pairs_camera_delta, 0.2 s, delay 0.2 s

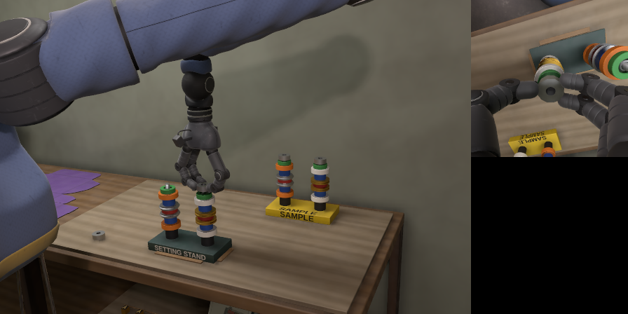R -78 81 1227, 4 96 28, -71 -17 69, 25, tips 0 -25 158, 15 22 159, -15 22 160. Base. Camera 612, -5 -96 -29

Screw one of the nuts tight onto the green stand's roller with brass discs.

position x=+0 y=+0 z=+0 rotation rx=+1.8 ry=+40.7 rz=+11.7 grip=-15 thumb thumb_x=+0 thumb_y=+9 thumb_z=-4 index index_x=+0 index_y=-7 index_z=-4 middle middle_x=+0 middle_y=-8 middle_z=-4 | base forward=+0 left=+0 turn_left=+0.0
